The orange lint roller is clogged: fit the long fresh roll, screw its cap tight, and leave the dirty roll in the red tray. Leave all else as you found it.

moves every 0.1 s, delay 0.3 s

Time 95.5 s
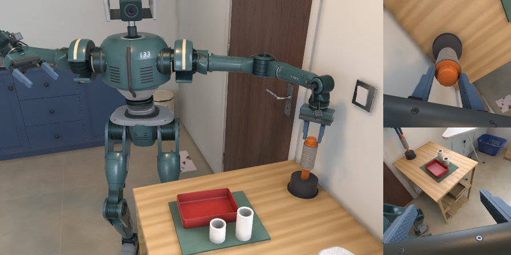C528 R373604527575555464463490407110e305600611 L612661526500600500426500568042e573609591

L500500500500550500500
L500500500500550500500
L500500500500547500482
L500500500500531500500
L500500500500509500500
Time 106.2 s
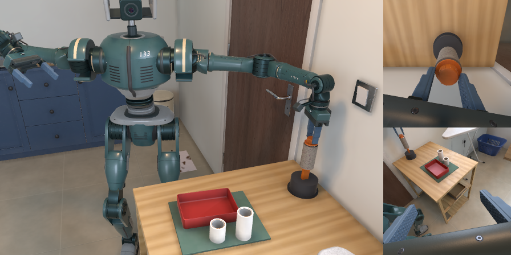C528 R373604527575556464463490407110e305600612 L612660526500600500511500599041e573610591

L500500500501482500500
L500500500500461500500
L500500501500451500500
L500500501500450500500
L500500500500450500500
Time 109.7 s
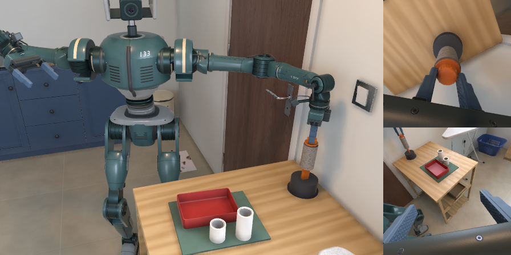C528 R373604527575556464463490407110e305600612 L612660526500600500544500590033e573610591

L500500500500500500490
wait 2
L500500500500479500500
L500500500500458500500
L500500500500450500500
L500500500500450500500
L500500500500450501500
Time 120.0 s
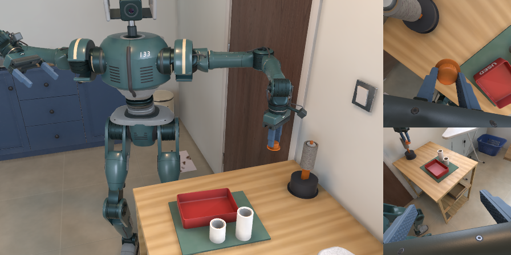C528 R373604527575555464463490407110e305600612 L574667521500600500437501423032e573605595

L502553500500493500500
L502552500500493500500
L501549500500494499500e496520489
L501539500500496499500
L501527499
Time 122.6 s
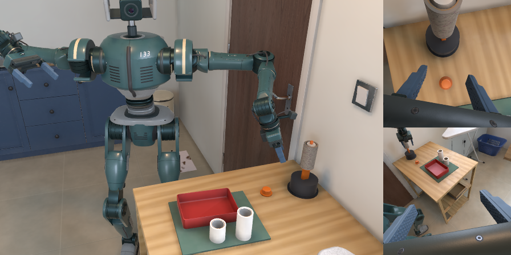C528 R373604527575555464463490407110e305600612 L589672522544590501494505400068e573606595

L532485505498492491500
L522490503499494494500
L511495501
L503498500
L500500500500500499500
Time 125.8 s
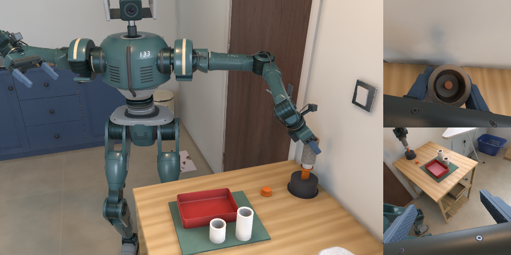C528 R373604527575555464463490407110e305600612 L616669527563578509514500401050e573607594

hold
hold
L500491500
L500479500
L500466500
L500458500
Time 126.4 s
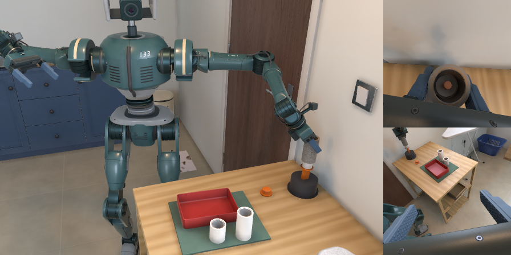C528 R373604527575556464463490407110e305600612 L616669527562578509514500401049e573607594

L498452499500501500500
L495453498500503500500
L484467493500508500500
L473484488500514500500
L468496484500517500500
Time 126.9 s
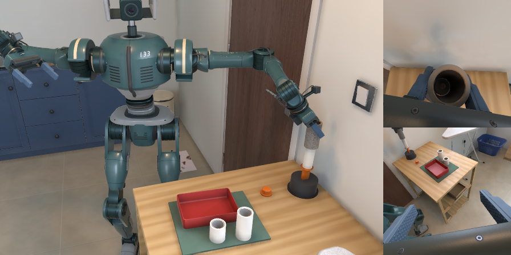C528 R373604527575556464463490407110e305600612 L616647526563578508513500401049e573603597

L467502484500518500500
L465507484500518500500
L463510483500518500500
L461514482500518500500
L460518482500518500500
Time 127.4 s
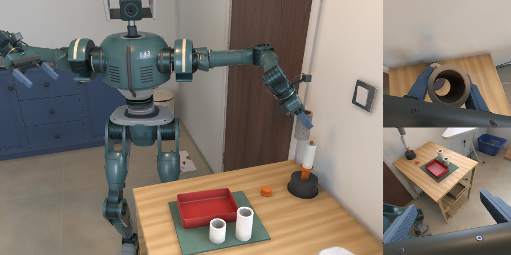C528 R373604527575556464463490407110e305600612 L603641520563577493489500401049e573600599

L460520482500518500500
L459521482500518501500
L459521482500518501500
L459521482500518500500
L459521482500518500500
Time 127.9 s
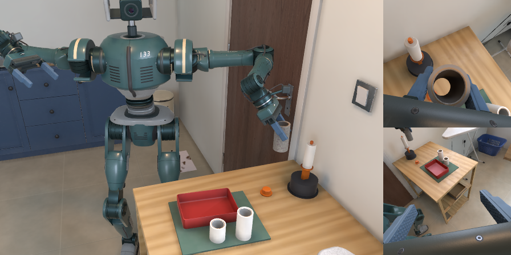C528 R373604527575556464463490407110e305600612 L579650509556577470453500412049e573604596

L459521482500518500500
L459521483500518500500e496519484
L458520483500518500500e495518483
L458520483500518500500e493521482
L458521483500518500500
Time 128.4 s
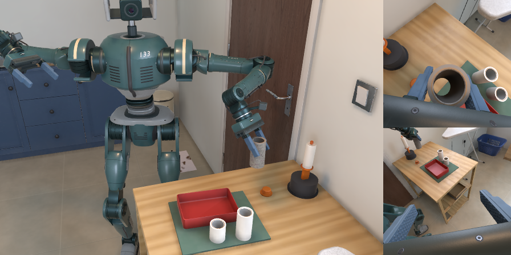C528 R373604527575556464463490407110e305600612 L557662499543578454426500432049e572615588

L458522483500517501500
L458523484500517501500
L461525485500516500500
L466525487500514500500
L477521491500510500500
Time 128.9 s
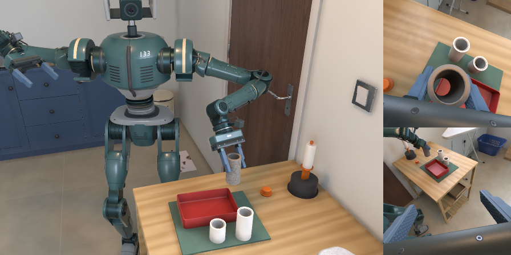C528 R373604527575556464463490407110e305600612 L536672490527578443410500457049e569625580

L487516496500505500500
L495509499499502500500
hold
hold
hold
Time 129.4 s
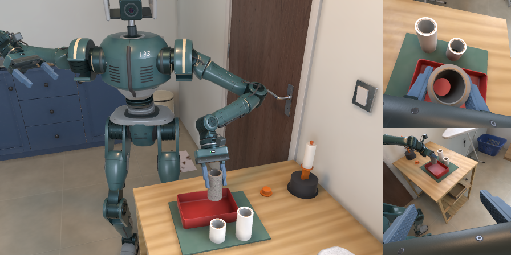C528 R373604527575556464463490407110e305600612 L521685484514578439402500478049e563635574

L502506502
L503514504501499500500
L503523504
L501528501
L500527500
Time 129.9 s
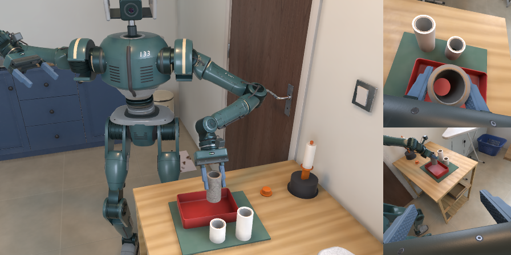C528 R373604527575556464463490407110e305600612 L521686485514577438402500478049e563635574

L500522500
L500515500
L500510501499500500519
hold
L500501500
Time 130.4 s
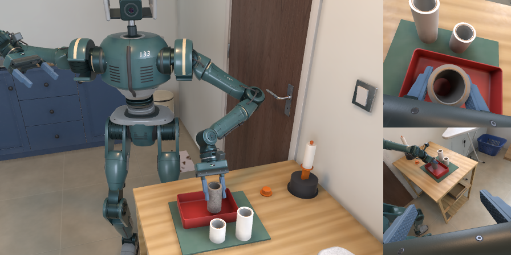C528 R373604527575556464463490407110e305600612 L522700485514578439403500477049e561641575

hold
hold
hold
L500491503
L499481506
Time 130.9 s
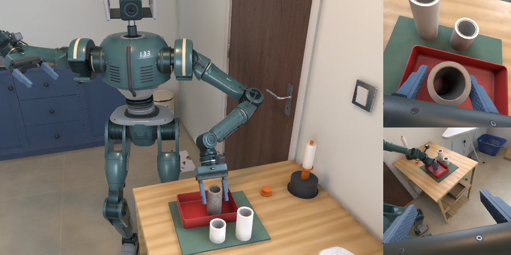C528 R373604527575556464463490407110e305600612 L522701486514577438403500477068e561641576

L499469508500499500500e509483502
L501463507500498500500
L510469491499493500500
L521481473498487499500
L528492462497484499500
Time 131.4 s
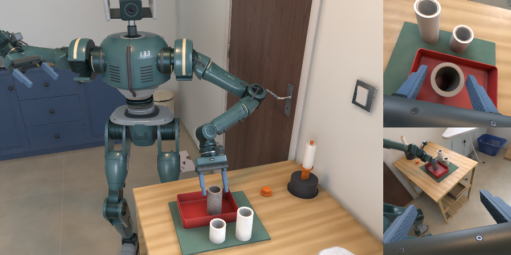C528 R373604527575555464463490407110e305600612 L522689488515577438403500476068e564635577

L529498459497483499500
L527501462497484499500
L524501466497486499500
L519501474497490498500
L513500482498493499500
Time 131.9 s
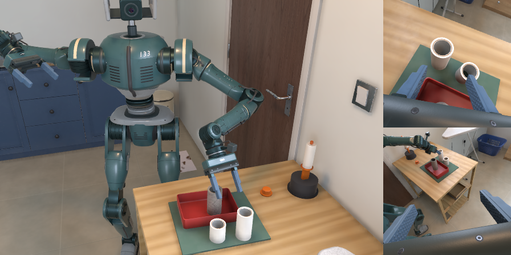C528 R373604527575556464463490407110e305600612 L535684470533574442413500450068e557640566

L507500491
hold
hold
L503507499500500499497
L507514498500500499496
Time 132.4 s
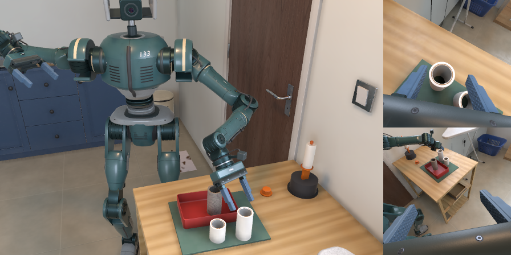C528 R373604527575556464463490407110e305600612 L542685462541572444419500441068e553642560

L508521495500500500500
L508526493500500500497
L507527492
L506524493500500500497
L504518494
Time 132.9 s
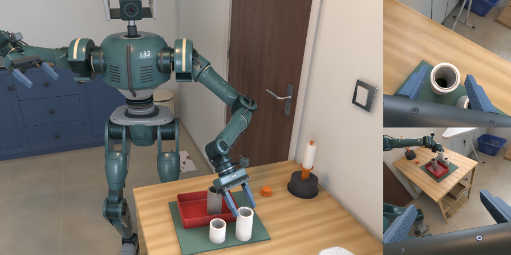C528 R373604527575556464463490407110e305600612 L545693460541572444419500441061e551644560

L502513496500500500497
L502507498
L501502500500500500497
hold
L500500500500500500497
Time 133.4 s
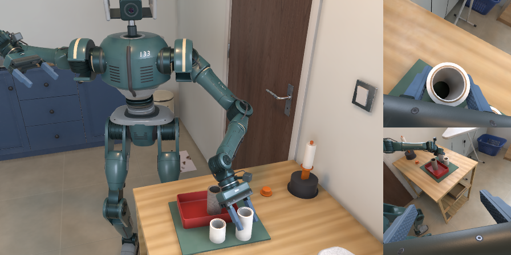C528 R373604527575556464463490407110e305600612 L547702457541572444419500441055e547647558

hold
hold
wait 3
L500490500
L500479500
L500467500e510485500
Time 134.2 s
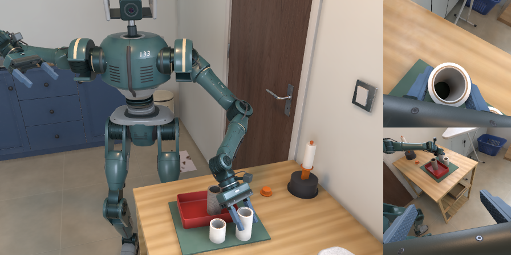C528 R373604527575555464463490407110e305600612 L547702457541572444419500441050e547647558

L502459501500499500500
L508455507500496500500
L515456514500492500500
L524462522500488500500
L530470527500485500500
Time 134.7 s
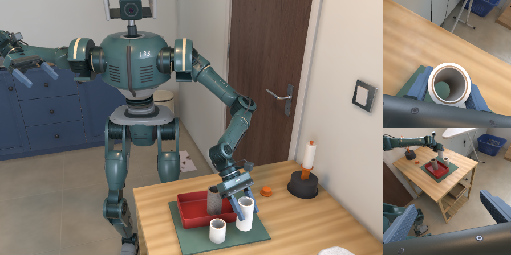C528 R373604527575555464463490407110e305599612 L548686458542572444420500440050e553640559

L533476531500483500500
L533480532500482500500
L533480531500481500500
L533480531500482500500
L533480532500482500500
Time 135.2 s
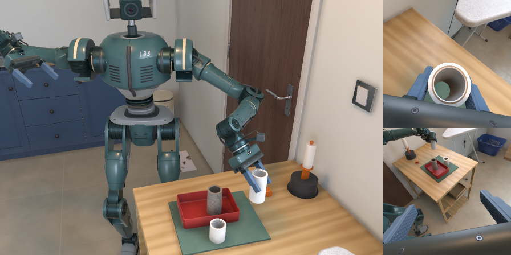C528 R373604527575555464463490407110e305599612 L562669472554572457438500422050e561633566

L532481532500482500500
L531481531501482500500
L532480531501482500500
L532480532500482500500
L532480532500482500500
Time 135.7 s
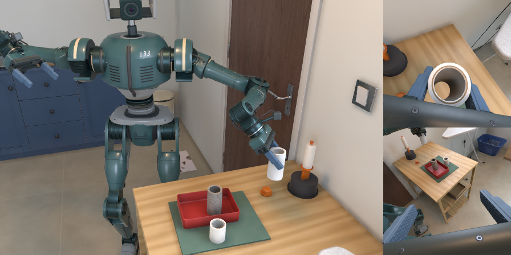C528 R373604527575555464463490407110e305599612 L578659487565572475464499407050e565627572

L532481533500483500500
L533482534500483500500
L535486535500486500500
L535491535500489500500
L534497533501493500500
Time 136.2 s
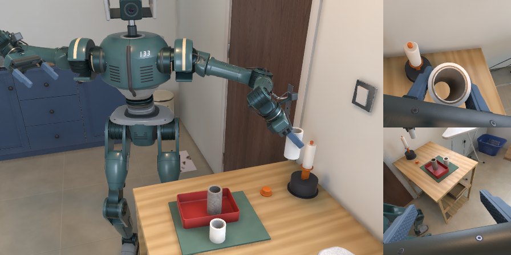C528 R373604527575555464463490407110e305599612 L595649505569572497496500400050e570620580

L530501529
L523502521500499500500
L515502514
L508502507
hold
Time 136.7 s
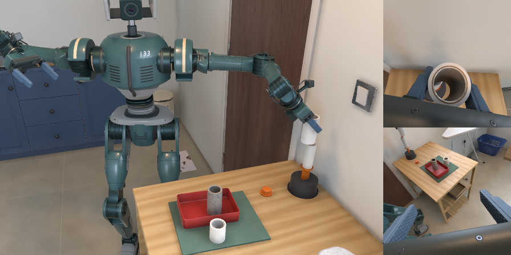C528 R373604527575555464463490407110e305599612 L614645524569572510514500401050e573605595

hold
hold
L500506500
L500513499
L501517499
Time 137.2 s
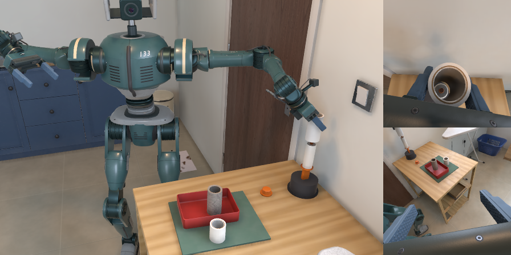C528 R373604527575556464463490407110e305599612 L617646527569572510515500401050e573602597

L500519500
L500523500
L499528500
L500532500
L500533500
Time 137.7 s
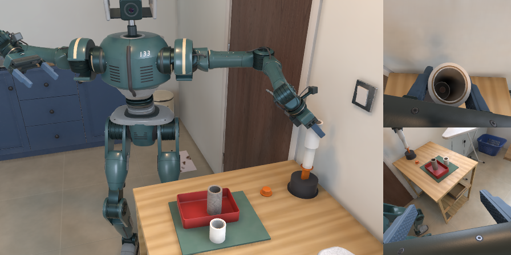C528 R373604527575555464463490407110e305599612 L617655527569572510515500401050e573604596

L499532500
L499530500
L500523499
L500514500500500500518
L499507500
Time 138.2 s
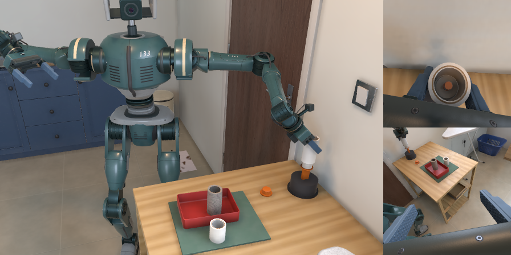C528 R373604527575555464463490407110e305599612 L617673527569572510514500401050e573609593

hold
hold
hold
hold
L492494499500501501505
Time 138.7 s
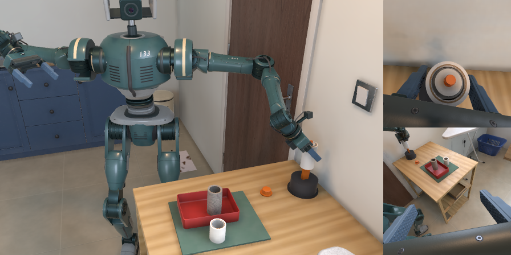C528 R373604527575556464463490407110e305599612 L617676527569572510514500401068e573611592

L481489497500502502513
L469485495501505505500
L461486494502507509500
L460495495502509512500
L463506495503511513497
L468514495503511514500
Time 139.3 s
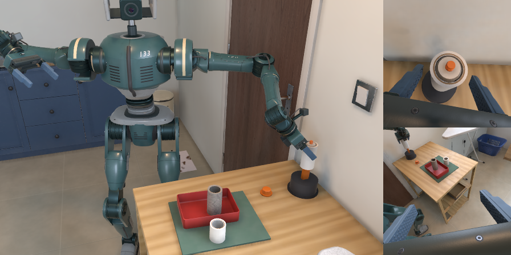C528 R373604527575556464463490407110e305599612 L607672525565576507509502400081e573608594

L471518495503511515500
L474520496503512515497
L475521497503512515500
L478523498503511515497
L479526498503511515500
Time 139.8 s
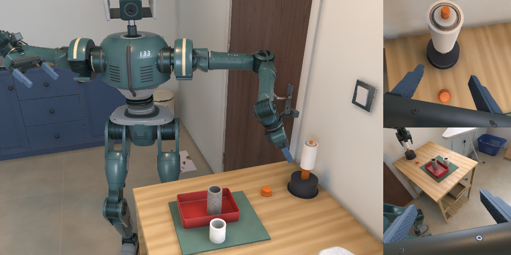C528 R373604527575556464463490407110e305599612 L589677523544590500488506401075e573607594

L482528498503511514497
L484530498503511514500
L487530499502511514497
L491529499502510512500
L495524500502507509497
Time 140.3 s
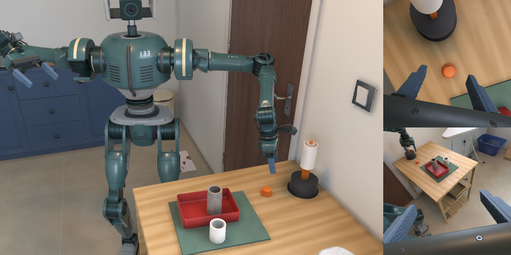C528 R373604527575555464463490407110e305599612 L578690521519598499466505406069e573611592

L497517500501505506500
L499509500500503503500
hold
hold
hold
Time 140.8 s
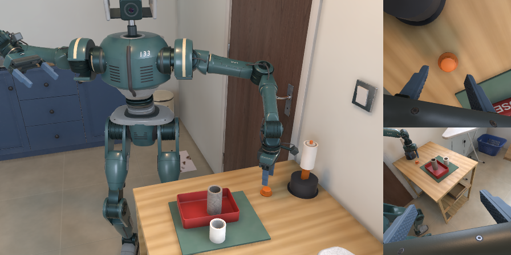C528 R373604527575556464463490407110e305599612 L574703521501600500453501412063e572617590

L500508500500500500492
L500516500500500500485
L501521499
L501521499500500500492
L500517500
